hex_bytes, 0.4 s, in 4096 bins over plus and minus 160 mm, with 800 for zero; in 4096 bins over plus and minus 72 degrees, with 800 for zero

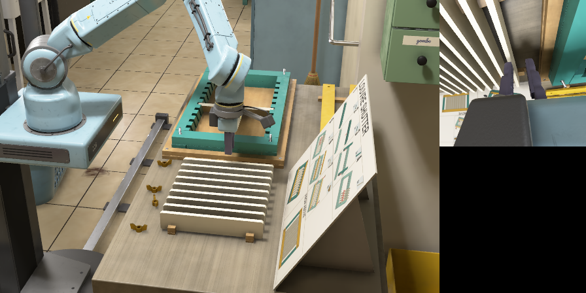R 23 696 1285, 0 100 0, 17 0 99, 20. Base. Camera 773, 0 47 88, 100 0 0

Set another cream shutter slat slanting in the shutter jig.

80077B832800800800B9B800800800
